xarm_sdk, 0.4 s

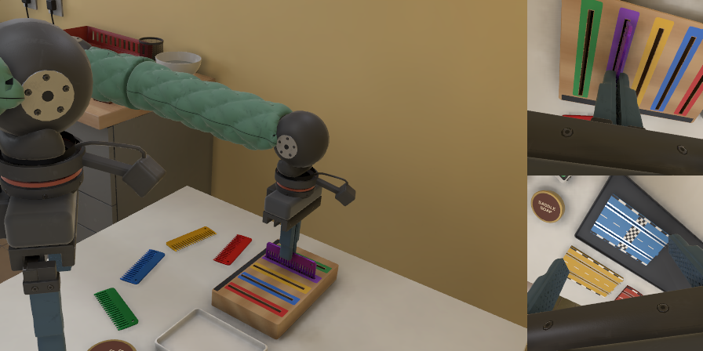R 607 -609 265, 0 0 -100, 0 -100 0, 110. L 947 -291 65, 0 0 -100, -75 -66 0, 2. Camera 661 -1048 613, 26 85 -45, 96 -25 8
right.set_servo_cartesian([606.6, -609.3, 265.0, -180.0, 0.0, 0.0])
right.set_gripper_position(850)
left.set_servo_cartesian([947.4, -290.9, 64.8, 180.0, -0.2, -48.9])
left.set_gripper_position(14)

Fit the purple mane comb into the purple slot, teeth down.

right.set_servo_cartesian([606.6, -609.1, 265.0, -180.0, 0.0, 0.0])
left.set_servo_cartesian([947.7, -290.4, 53.3, 179.9, -0.2, -48.9])
left.set_gripper_position(4)
